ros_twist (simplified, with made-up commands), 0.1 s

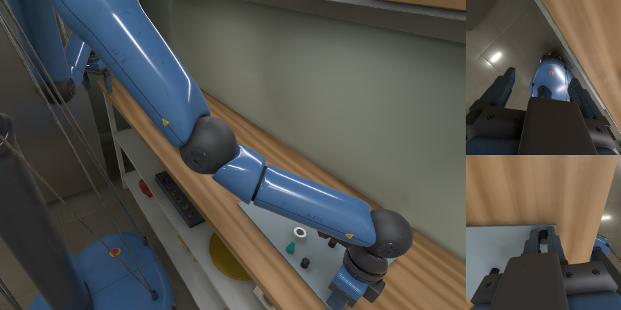R 383 -673 23, 0 0 -100, -100 -10 0, 17. L 227 449 116, 3 4 -100, 66 -75 -1, 94. Base. Camera 9 -704 555, 55 61 -57, 78 -61 10

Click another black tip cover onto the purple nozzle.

right_twist: {linear: {x: 0.006, y: 0.069, z: 0.036}, angular: {x: 0.00, y: 0.00, z: 0.09}}
right_gripper: {position: 0.010}
left_twist: {linear: {x: 0.000, y: 0.000, z: 0.000}, angular: {x: 0.00, y: 0.00, z: 0.00}}
left_gripper: {position: 0.094}
cmd_vel: {linear: {x: 0.000, y: 0.000}, angular: {z: 0.00}}
